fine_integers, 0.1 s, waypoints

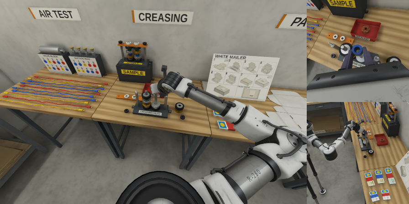R 769 64 1032, 62 33 -71, 46 -89 -1, 29. Base. Head 8 45. Camera 251 11 1456, 70 10 -71, 14 -99 0
76941,6378,103229,-26678,-6415,-10977,2882,0,0,0,1382,7847

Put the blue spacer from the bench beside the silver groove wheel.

76941,6378,102429,-26665,-6416,-11032,0,1,-7,0,1550,7825
